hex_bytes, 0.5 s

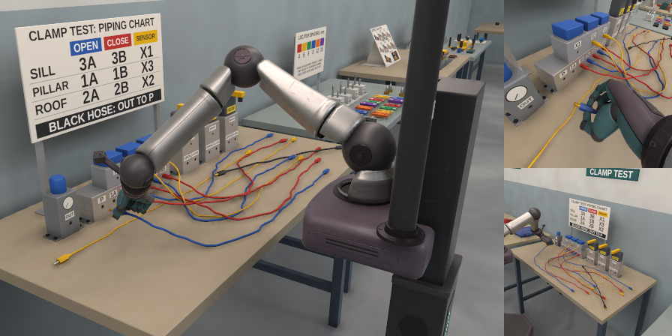R -331 608 1193, -47 88 9, 24 3 97, 3, tips 18 34 106, 19 58 108, 6 45 63, -10 43 56, -22 42 50. Base. Camera 671, 1 37 93, 100 -2 0

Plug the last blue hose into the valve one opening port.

8DABE19C36DE732A15FFF800800800800800800800800800800800800800800800800800800
